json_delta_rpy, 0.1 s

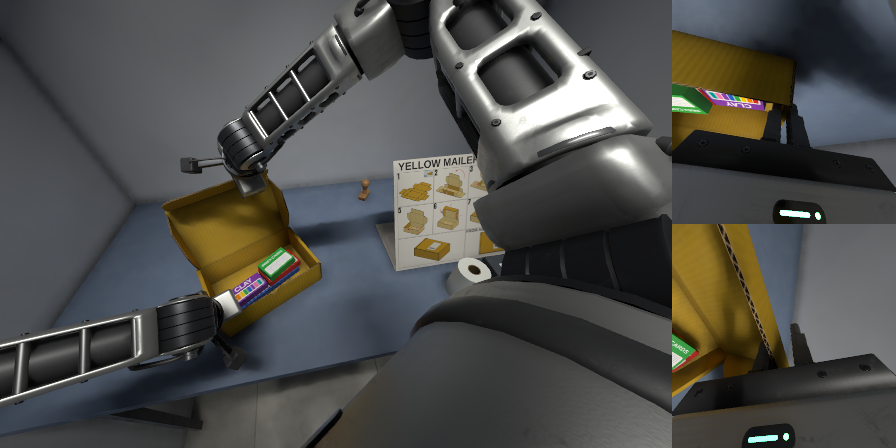R 599 -154 242, 72 -3 -70, 70 -2 72, 20. L 422 24 69, 52 -2 -86, 4 100 0, 9. Base. Head -39 45. Camera 102 -50 543, 56 -44 -70, -62 -78 0

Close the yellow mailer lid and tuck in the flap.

{"right": {"position": {"x": -4.3, "y": 0.2, "z": 4.6}, "rotation": {"roll": 0.2, "pitch": 3.4, "yaw": 0.1}, "grip": 0.23}, "left": {"grip": 0.00}}
